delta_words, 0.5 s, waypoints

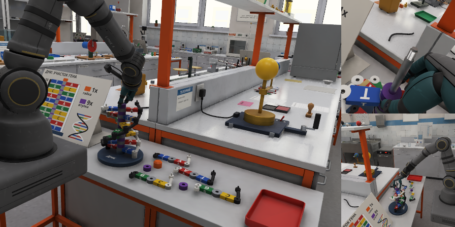R -157 271 1046, -40 91 15, 35 0 94, 14, tips 13 20 104, 12 58 106, 5 36 62. Base. Camera 487, 2 27 96, 100 -7 0

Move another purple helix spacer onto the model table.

R left 1 up 72 close 14t501515496i503480494m500500497 B500500500
